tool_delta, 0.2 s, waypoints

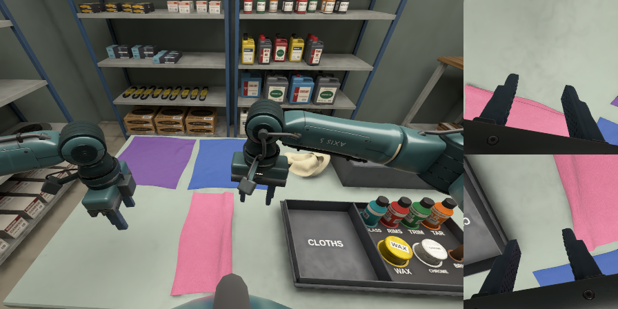R 57 382 297, 0 100 1, -99 0 15, 49. L -252 410 271, 0 100 0, -11 0 99, 51. Base. Head 0 40. Camera 546, 0 64 77, 100 0 0

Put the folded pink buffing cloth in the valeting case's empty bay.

R500500500499500500500 L500500500500500500499 B500474487 E500500
